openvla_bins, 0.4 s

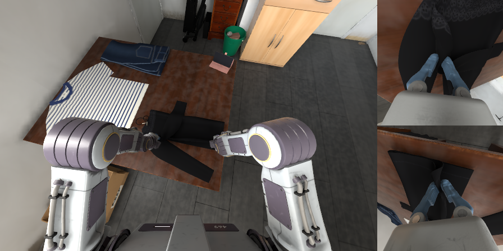R 152 84 688, 3 -1 100, 16 99 0, 3. L -172 76 675, 10 3 99, 50 -87 -2, 6. Base. Head 0 69. Camera 1329, 0 -36 -93

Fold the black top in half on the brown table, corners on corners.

127 139 130 128 132 120 79 125 145 133 130 129 154 24 128 128 128 128 128
